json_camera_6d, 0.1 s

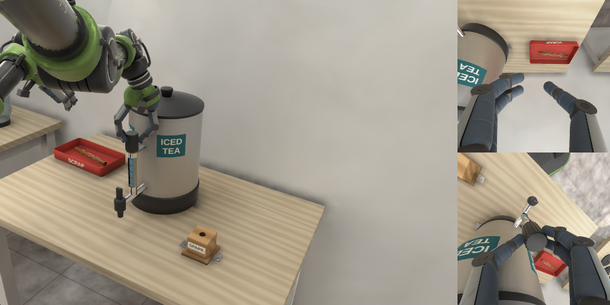R -257 -43 1010, -31 87 38, -91 -15 -38, 26, tips 0 -22 145, 12 21 146, -12 20 146. L -482 -149 1100, 17 54 82, -85 -34 40, 31, tips 0 25 145, 12 -24 146, -12 -24 147. Base. Camera 724, 10 -89 -46
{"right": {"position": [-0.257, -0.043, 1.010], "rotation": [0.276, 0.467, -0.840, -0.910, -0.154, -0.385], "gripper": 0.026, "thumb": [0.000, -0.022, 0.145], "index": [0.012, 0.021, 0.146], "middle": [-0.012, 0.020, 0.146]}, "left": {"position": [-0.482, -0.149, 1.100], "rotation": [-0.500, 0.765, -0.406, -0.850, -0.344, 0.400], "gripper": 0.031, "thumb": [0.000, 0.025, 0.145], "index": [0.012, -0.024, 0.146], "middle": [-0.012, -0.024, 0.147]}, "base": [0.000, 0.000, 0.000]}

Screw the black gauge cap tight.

{"right": {"position": [-0.258, -0.042, 1.009], "rotation": [-0.256, 0.423, -0.869, -0.902, -0.428, 0.058], "gripper": 0.010, "thumb": [0.000, -0.001, 0.137], "index": [0.012, 0.004, 0.140], "middle": [-0.012, 0.006, 0.141]}, "left": {"position": [-0.482, -0.149, 1.100], "rotation": [-0.500, 0.765, -0.406, -0.850, -0.343, 0.400], "gripper": 0.031, "thumb": [0.000, 0.025, 0.145], "index": [0.012, -0.024, 0.146], "middle": [-0.012, -0.023, 0.147]}, "base": [0.000, 0.000, 0.000]}
